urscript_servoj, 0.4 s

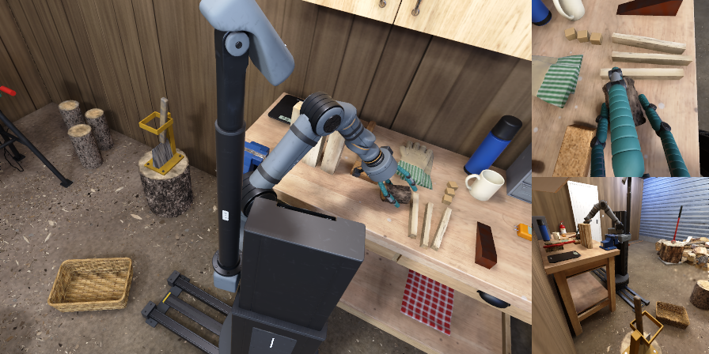R joints -74 121 31 106 -89 27 70, 385 -322 933, 11 -70 -71, -81 -48 35, 78. Torso joints 683. Base. Camera -482 30 1753, 69 11 -72, 24 -97 9
servoj([-1.2874, 2.1075, 0.5426, 1.8449, -1.5501, 0.4736, 1.2289])
rq_move(100)
set_torso([0.683])
set_base([0.000, 0.000, 0.0000])

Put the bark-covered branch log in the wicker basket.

servoj([-1.0680, 1.8830, 0.2659, 1.9405, -1.1910, 0.5077, 0.7805])
rq_move(119)
set_base([0.000, 0.000, 0.0001])
